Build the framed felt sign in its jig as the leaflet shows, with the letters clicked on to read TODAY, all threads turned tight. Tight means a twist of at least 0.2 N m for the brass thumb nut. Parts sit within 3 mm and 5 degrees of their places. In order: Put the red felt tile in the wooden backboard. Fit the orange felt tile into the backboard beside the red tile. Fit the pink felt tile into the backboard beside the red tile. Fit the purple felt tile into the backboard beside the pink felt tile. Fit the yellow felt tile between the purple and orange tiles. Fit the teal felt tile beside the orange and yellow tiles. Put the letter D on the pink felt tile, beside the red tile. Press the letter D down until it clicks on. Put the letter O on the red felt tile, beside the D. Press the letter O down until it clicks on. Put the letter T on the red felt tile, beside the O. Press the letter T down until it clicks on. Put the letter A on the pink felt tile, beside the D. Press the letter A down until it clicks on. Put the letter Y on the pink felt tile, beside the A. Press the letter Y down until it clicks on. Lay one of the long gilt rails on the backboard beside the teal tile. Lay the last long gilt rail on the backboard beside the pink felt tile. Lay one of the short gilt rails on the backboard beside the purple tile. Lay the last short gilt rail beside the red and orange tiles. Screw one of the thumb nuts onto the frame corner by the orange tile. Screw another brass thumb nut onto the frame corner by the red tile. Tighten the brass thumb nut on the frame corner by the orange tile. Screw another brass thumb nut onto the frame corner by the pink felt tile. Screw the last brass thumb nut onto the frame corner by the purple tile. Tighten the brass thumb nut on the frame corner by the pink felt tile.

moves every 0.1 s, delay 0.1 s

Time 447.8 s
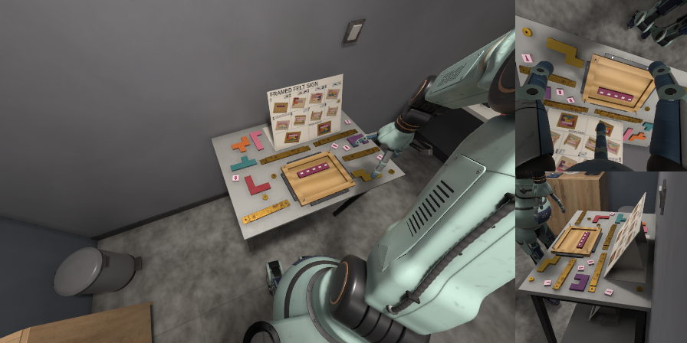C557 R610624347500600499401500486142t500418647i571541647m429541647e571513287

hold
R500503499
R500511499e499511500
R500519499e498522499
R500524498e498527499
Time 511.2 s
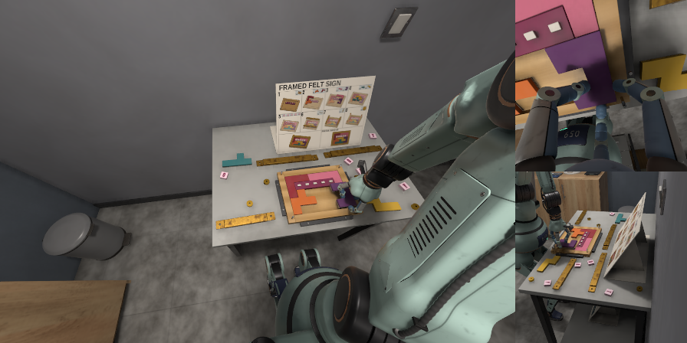C557 R589650315500600500580500439039t500474646i524514647m476514646e565511281

R499507500i494497497m505496498
R500505500
hold
R501500500501500499500
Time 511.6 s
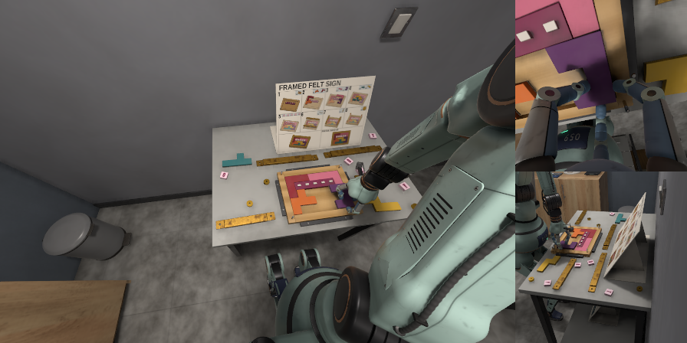C557 R589653315500600500579500439039t500473646i524514646m476514646e566513284

hold
R501500500500500500500
hold
hold
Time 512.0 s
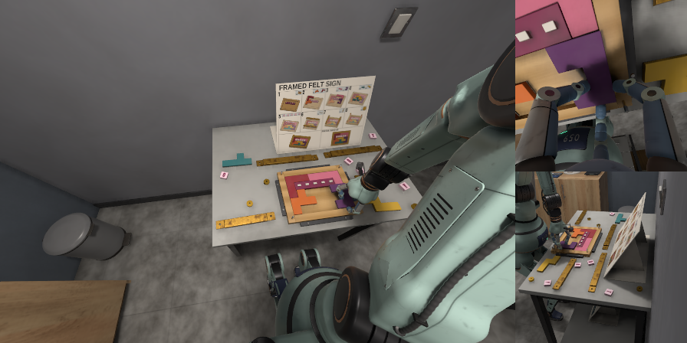C557 R589653315501600500579499439039t500473646i524514646m476513646e566513284

Rt500504499i496497499m504498499
R501500501t500501500i499499500m501499500
Rt500499500i501501500m499500500
R501500500t500497500i503502500m497502500
Rt500497500
hold
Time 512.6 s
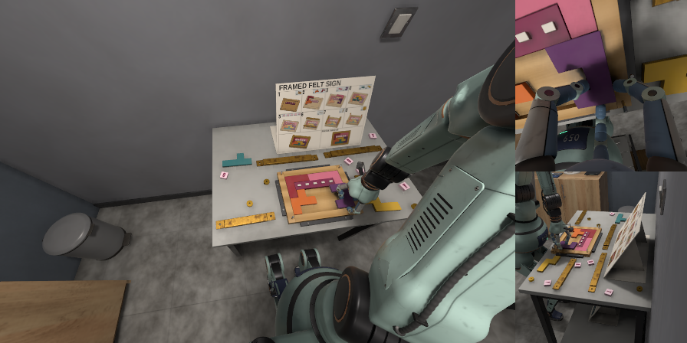C557 R590653316501600500579499439042t500471647i525515646m474514646e566513284

Rt500498500i500501500
Ri499500500
hold
R498500499i500499500
R496500499
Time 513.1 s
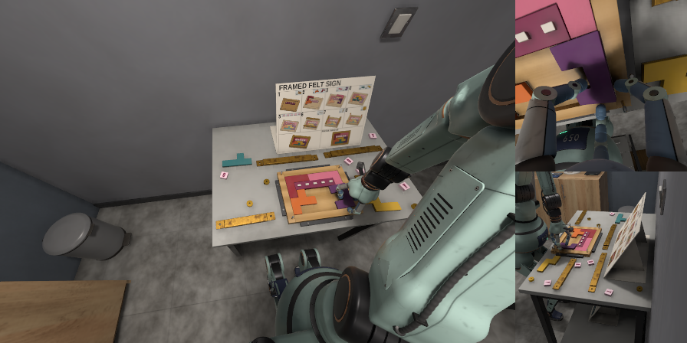C557 R589653315501600500579499439046t500468647i526516646m473515646e566513283

R496500499
R497500499
hold
hold
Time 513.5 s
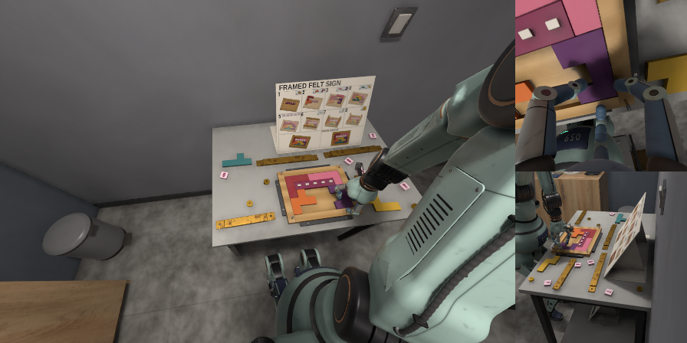C557 R588653315501600500579499439047t500468647i527515646m473515646e565512283

R502500500i501501500
R503500501
R503500502
R503500501
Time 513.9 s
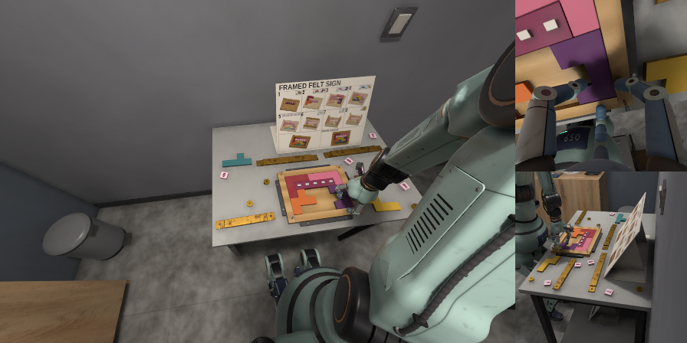C557 R589653315501600500579499439047t500468647i527516646m473515646e565512283

Rt500499500
R501500500
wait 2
R502491500500501500500t500499500i502501501m498501501
R507482500
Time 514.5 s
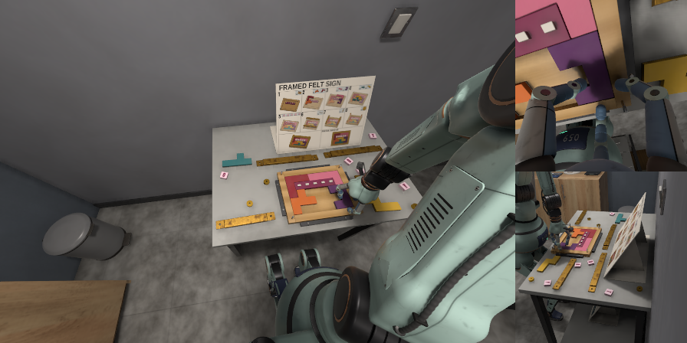C557 R590653315501600500579499439048t500467647i528516646m473515646e566513284

R521480499500503500500m498501500
R537483499500506500500
R548489498500509500500
R554495498500510500500
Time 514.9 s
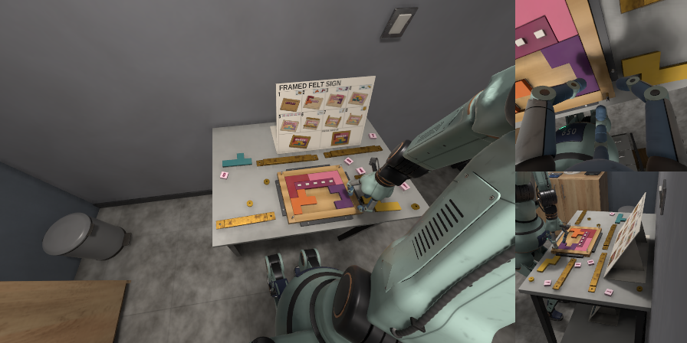C557 R599645315501600500576500435051t500467647i529517647m471516647e567510279

R556499498499511500500
R556502497499511500500
R550505498500509500500
R544508498500507499500
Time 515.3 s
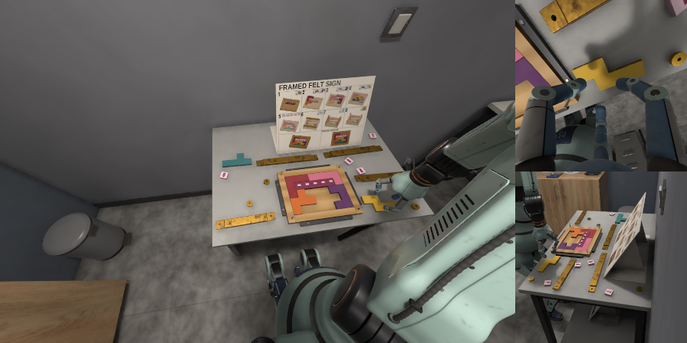C557 R622644314499600500564500423052t500467647i529517647m470517647e578514281

R528512499500505499500
R515515499
R506510500
hold
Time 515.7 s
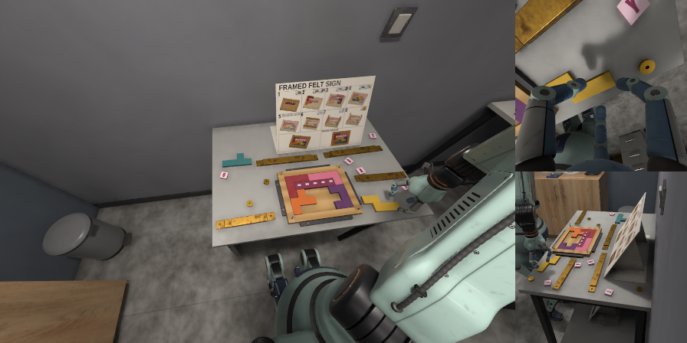C557 R636649313499600500558501419052t500467647i529517647m470517647e588520284

hold
hold
hold
R499504498500501500500
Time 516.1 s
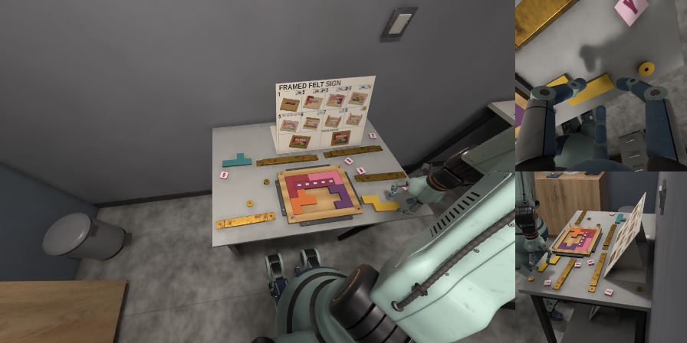C557 R637650314500600500558500419052t500467647i529517647m470517647e589520285

R499509497500503500500
R500513498
R500515499
R499513499
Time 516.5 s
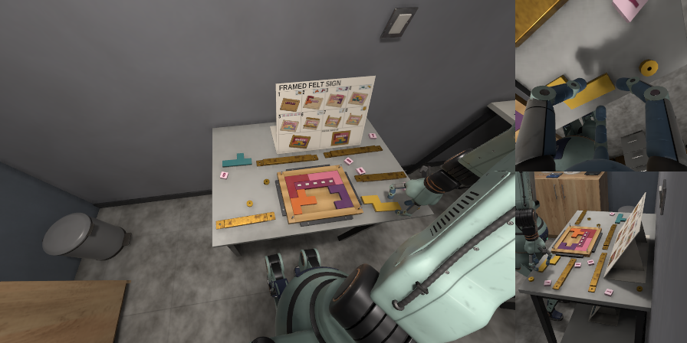C557 R636653313500600500556500417052t500467647i529517647m470517647e590522286

R499510500
R500506500
hold
R500500500
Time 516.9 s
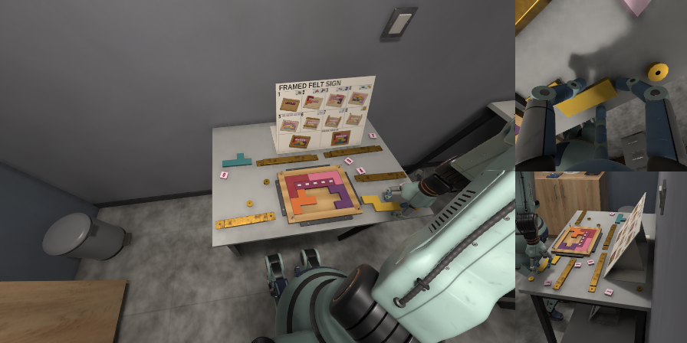C557 R636658313500600500556500417052t500467647i529517647m470517647e592524288

hold
Rt500507500i494497500m505497500
Rt500513500i489494500m511494500
Rt500513500i489493500
Rt500506500i494497500
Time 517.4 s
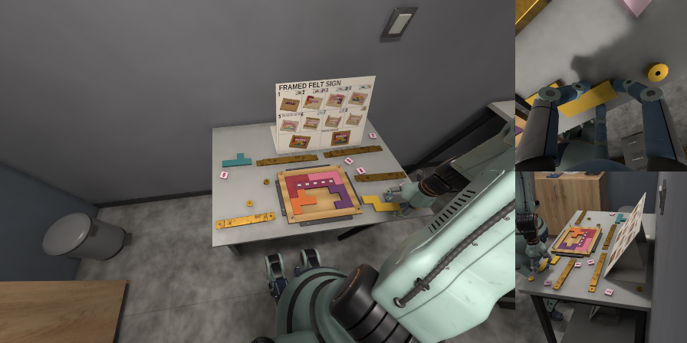C557 R636658313500600500556500417038t500475647i524514648m476514647e592524288

Rt500503498i495497497m504498498
Rt500506496i491495495m508495496
R500499500
R500491500i492495497m507496497
R500481500
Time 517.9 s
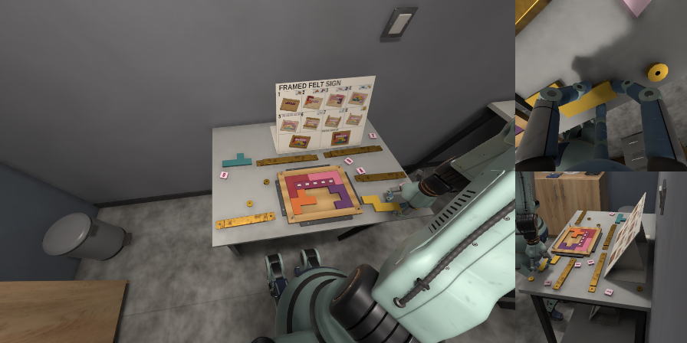C557 R636657313500600500556500417036t500475647i522513647m476513647e592524288

R497473500500497500500
R492469501499493500500
R481474503499483500500
R471483506500472500500
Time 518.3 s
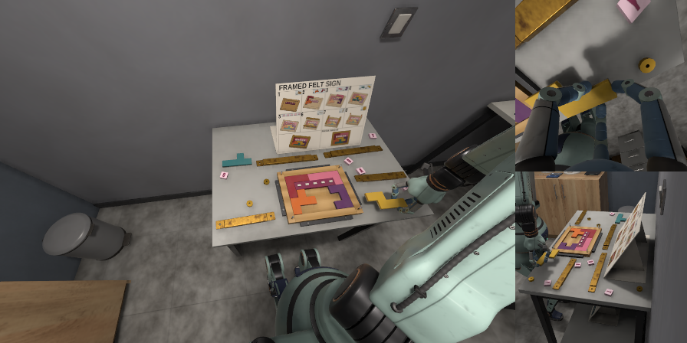C557 R635647313500600500560500420036t500475646i522513647m476513647e586518283

R464491507500464500500
R462497507500460500500
R462499507500459500500
R462500507499459501500
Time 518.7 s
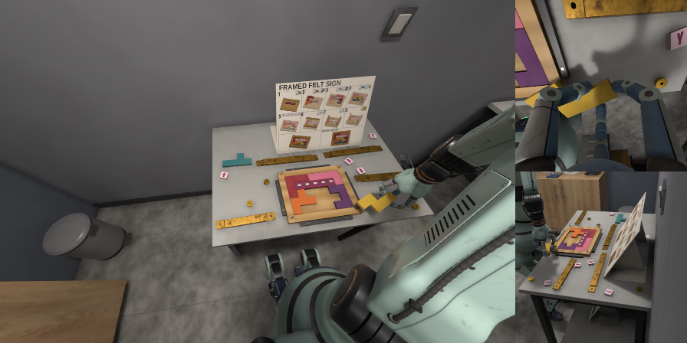C557 R620642315501600500592499460036t500475646i522513647m476513647e575513280

R462500507499458501500
R461500507500458501500
R461500507500458501500
R462500507500459500500
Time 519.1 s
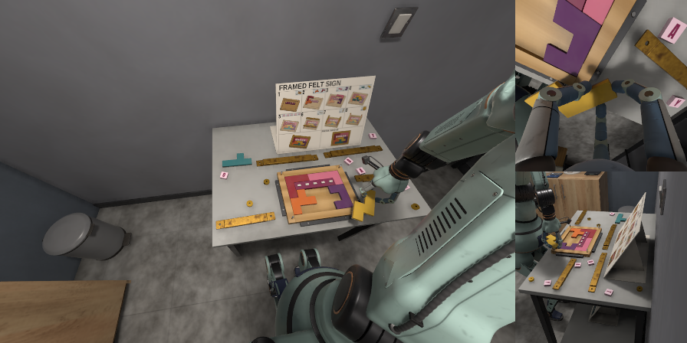C557 R603642319501600500597500522036t500475646i522513647m476513647e567510278

R462500507500458500500
R461500506500458501500
R462500506500459501500
R462500507500459501500
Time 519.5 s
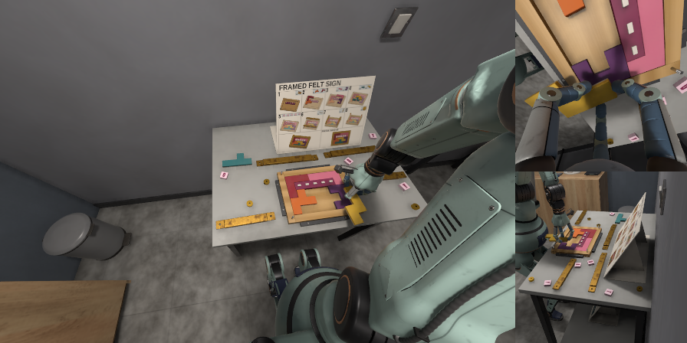C557 R586642321501600500564500576036t500475646i522513647m476513647e561509277

R461501507499459501500
R462502507500459501500
R464504507500458501500
R467506506500459500500i493495497m507495497
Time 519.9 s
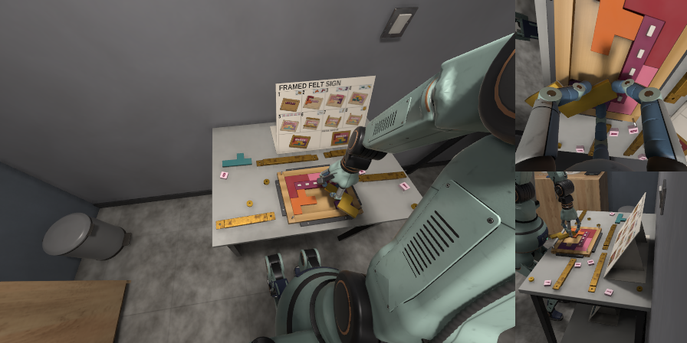C557 R567643325500600500499500600036t500475646i522513647m476513647e555509277

R472510505500461500500
R478513504500465501500
R487513502500475501500
R494511501500486500500
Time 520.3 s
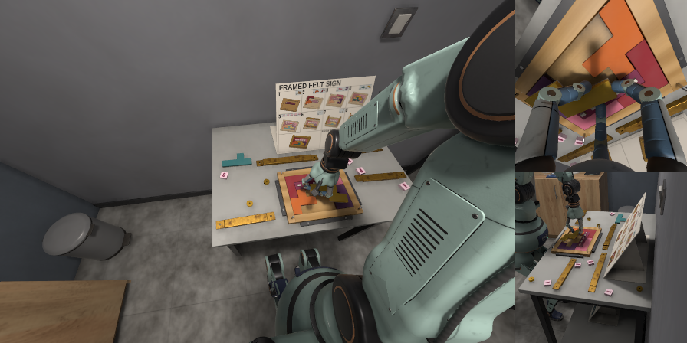C557 R557647327501600500449501586036t500475647i522513647m476513647e553510281

R498508500500493500500
R500505500
hold
hold
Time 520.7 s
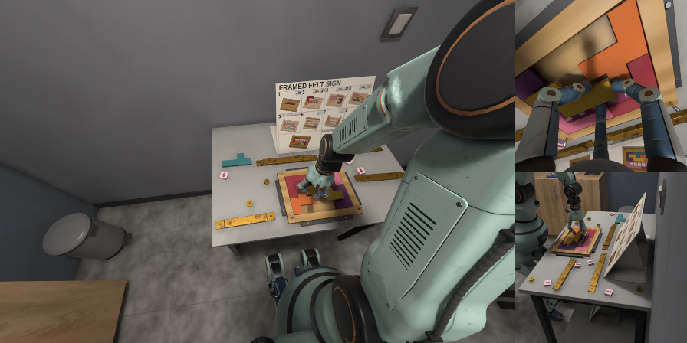C557 R555650327500600500438501578036t500475647i522513647m476513647e553512284

hold
R500502499499500500500
R500504499498499500500
R500505500
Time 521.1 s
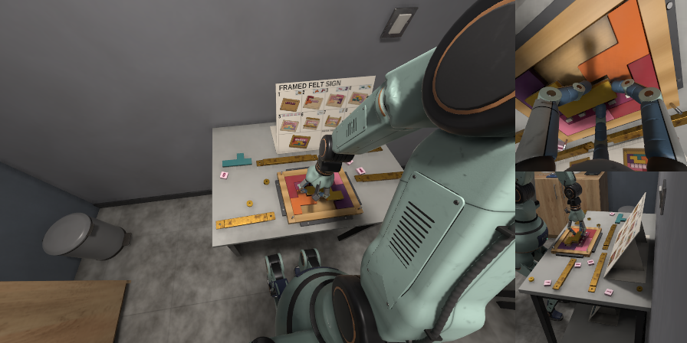C557 R555651327500600499438501578036t500475647i522513647m476513647e553512285

R500505500
R500504500
R500502500
R500501500
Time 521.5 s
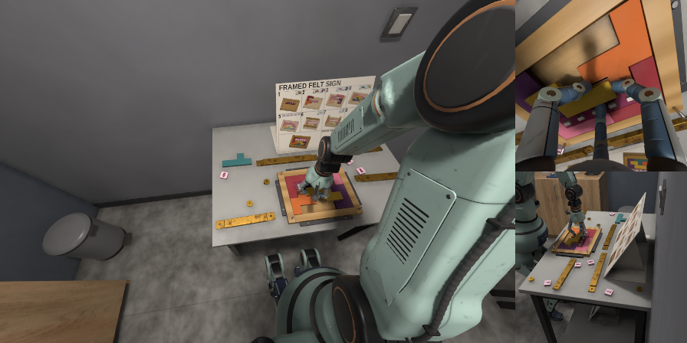C557 R555653327500600498437502578036t500475647i522513647m476513647e553513287

hold
hold
Rt500503499i496498499m504498499
Rt500499500i500500501m501500500
R500500500t500498500i502501500m498501500
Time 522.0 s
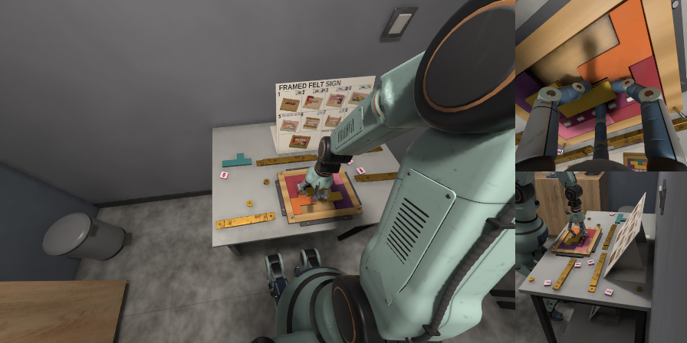C557 R555653327500600498437502578037t500474647i523513647m476513647e553514287

Rt500496500i504502500m496502500
Rt500496500m496502500
hold
hold
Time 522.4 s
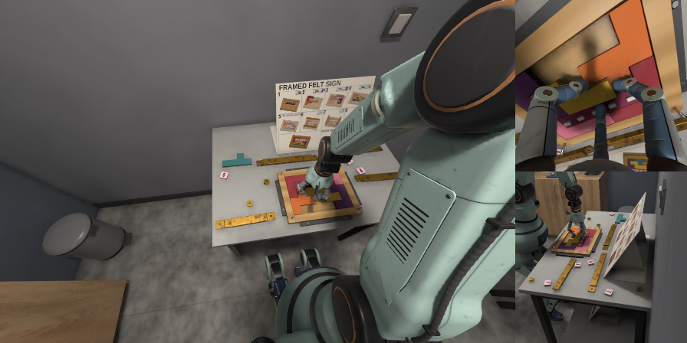C557 R555653327500600498437502578045t500469647i526515647m473515647e553514287

Rm498501500
Rm498501500
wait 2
R502500500
R503500500
R504500500
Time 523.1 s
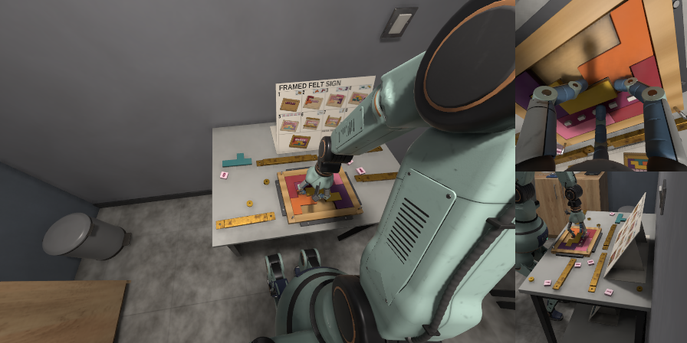C557 R556653327500600498437502578047t500469647i527515647m472516646e553513287

R504500501
Rm499500501
hold
R498501500i500500499m497500501
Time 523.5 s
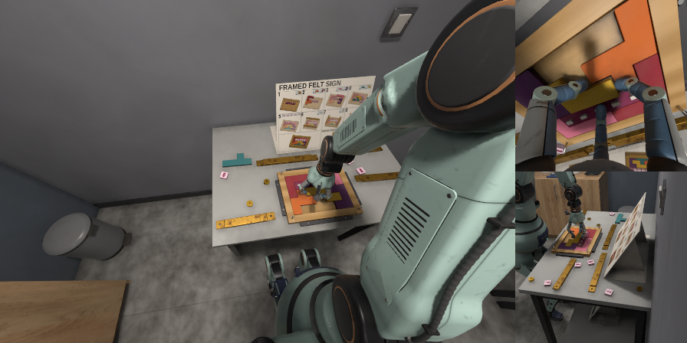C557 R557653327500600498437502578046t500469647i527516647m474515646e553513287

R497501499m497501501
R496501499m497501501
R496500500m497502501
R498500500
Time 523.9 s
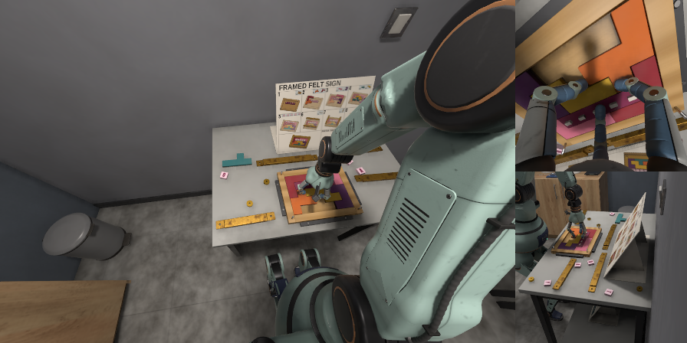C557 R556653327500600498437502578047t500469647i527515646m471515647e553513287

Rm499502500
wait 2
R497490502500501500500t500488500i510506501m488508500
R491480505500504500500t500477500i520512500m476516499
R477480514500510500500m483511500
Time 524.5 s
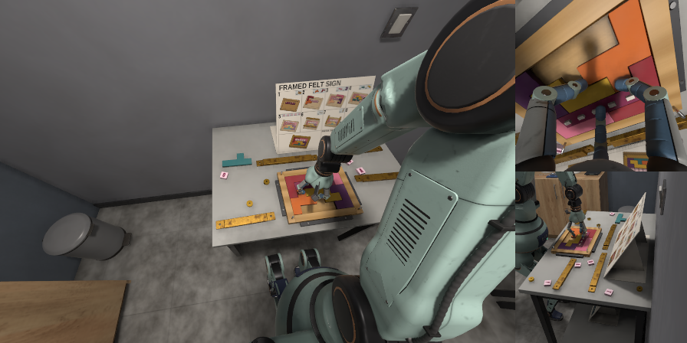C557 R555651327500600498438502578053t500466647i529517647m468518647e552513285

R462484524500516500500m492505499
R452491530500522500500
R448496532500525501500m501499500
R447499532500526501500
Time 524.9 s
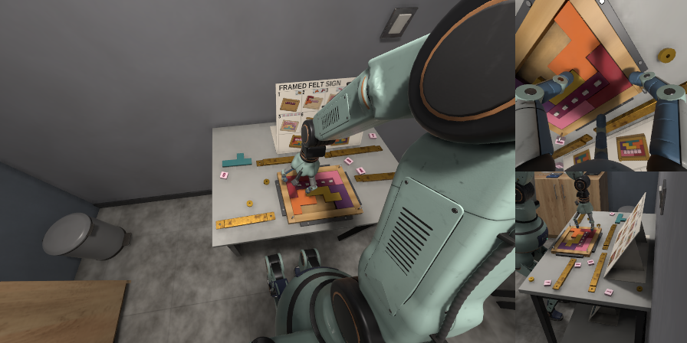C557 R537644338501600498462502593093t500446647i547527646m452528646e546514287

R447500532501527501500
R447501533501527501500
R446501533501527501500
R448501532501526501500
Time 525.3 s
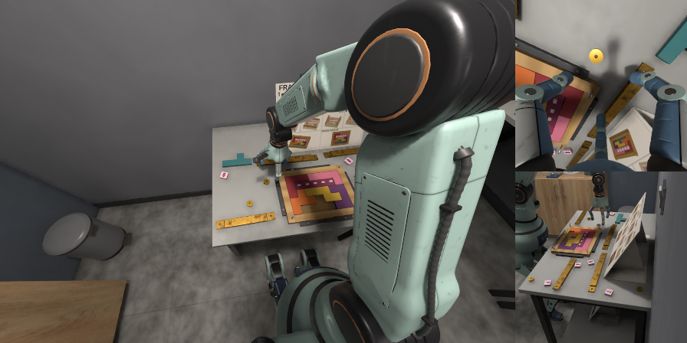C557 R514644353501600499503501600093t500446647i547527646m453527647e536522296

R449501532501526501500
R450505531501524501500
R456509528501520501500
R469513520501514501500
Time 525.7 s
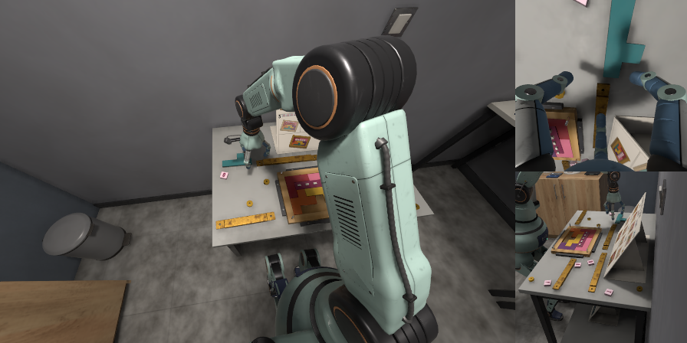C557 R492645366501600499539501592093t500446647i547527646m453527647e525534305

R483515511501507501500
R494510504
R499504501
hold
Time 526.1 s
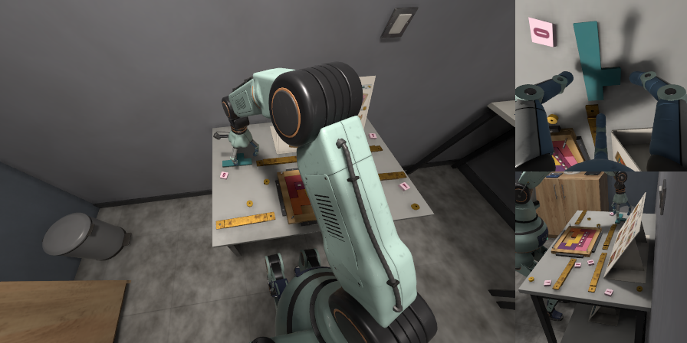C557 R485650370500600500548500588093t500446647i547527646m453527647e522539308

R501500500500501500500
hold
R500500500
R500501500
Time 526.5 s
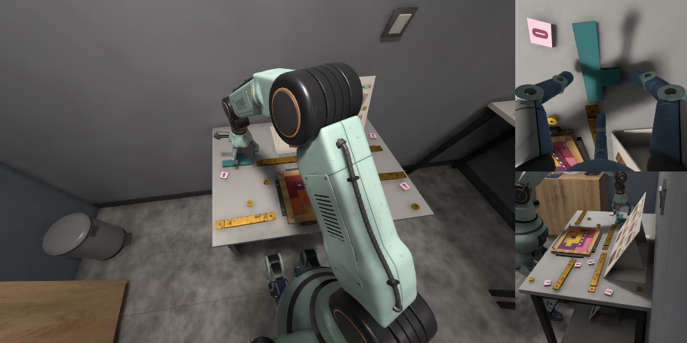C557 R485650370500600500548500588093t500446647i547527646m453527647e522539308

R500505500
R501509501500501500500
R501513501
R500515500
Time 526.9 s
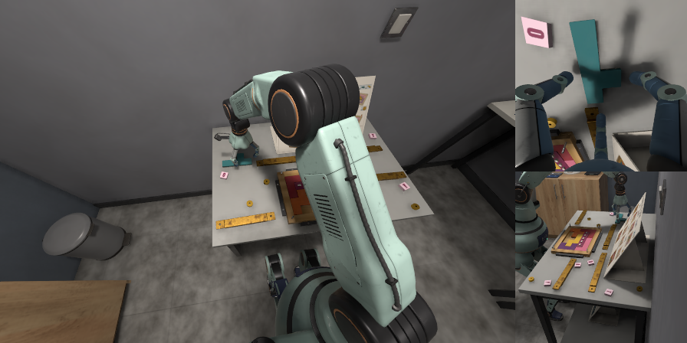C557 R486652371500600500549500587093t500446647i547527646m453527647e522540309

R500514500
R500510500
hold
R500502500
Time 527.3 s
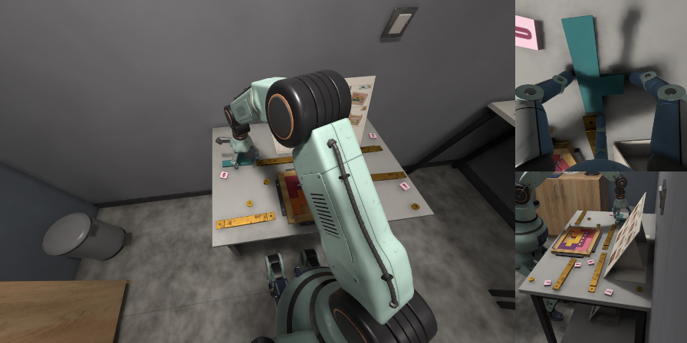C557 R486658371500600500549500587093t500446647i547527646m453527647e521543310

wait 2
Rt500505500i495497500m505497500
Rt500511500i489494500m510494500
Rt500511500i489494500m510494500
Ri494496500
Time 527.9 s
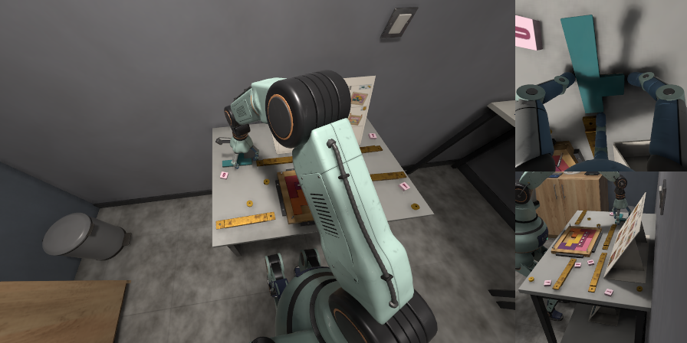C557 R486658371500600500549500587083t500451647i543525646m457525647e521543311

Rt500502499m503498499
Rt500504499i494495499m506497499
R500498500
R500491500
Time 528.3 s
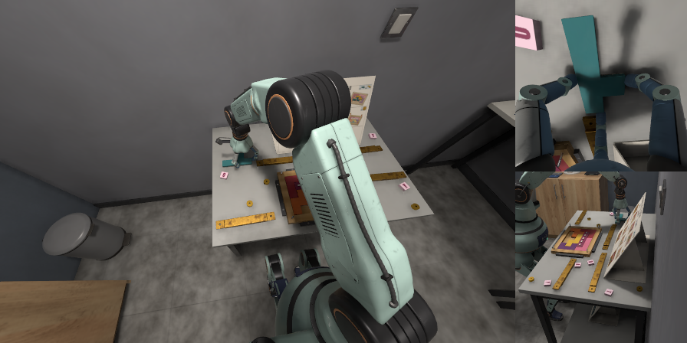C557 R486658371500600500549500587076t500454647i540523647m461523646e521543310

R502482498i494496499
R510472493m505498499
R521466486
R534472478
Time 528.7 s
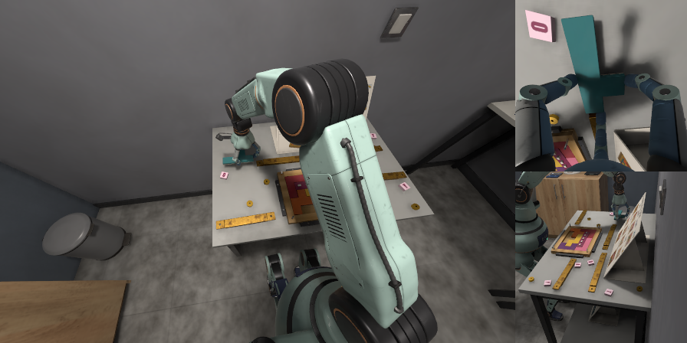C557 R490647368500600500549500587076t500454647i540523646m461523646e525534305

R544482470
R548492468499499500500
R551497466
R550500467
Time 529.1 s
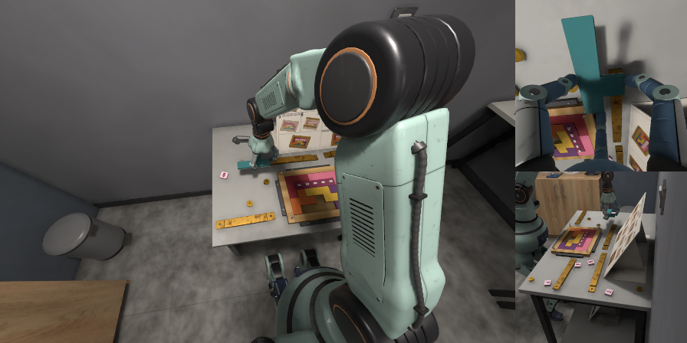C557 R508642356499600500548500588076t500454647i540523646m461523646e534523297

R551500467
R551500466500499499500
R551500466
R550500467
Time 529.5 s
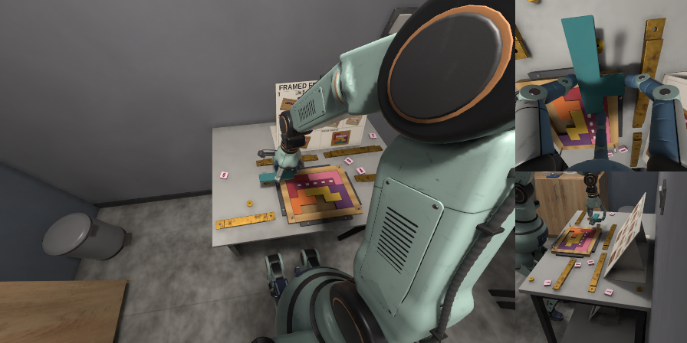C557 R533642339499600501547500588076t500454647i540523646m461523646e546512284

R550501467499500499500m504497500
R551501467
R550502468
R546507470500499499500
